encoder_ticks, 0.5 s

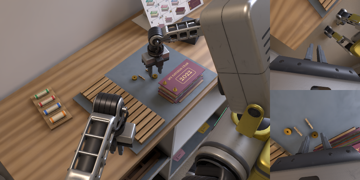R joints 86 45 -98 85 -92 79 -112, 502 -249 53, 0 0 -100, -46 -89 0, 37. L joints 129 61 -105 128 -64 94 1, 313 218 250, 0 0 -100, -91 -42 0, 14. Torso joints 359. Base. Camera 23 454 956, 42 -48 -77, -79 -61 -5
3029,2559,937,3017,1003,2952,771,37,3514,2737,854,3509,1322,3116,2063,14,359,0,0,2048

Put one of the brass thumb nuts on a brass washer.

3022,2555,908,3011,1000,2912,766,37,3516,2736,855,3507,1325,3118,2062,14,357,0,0,2048
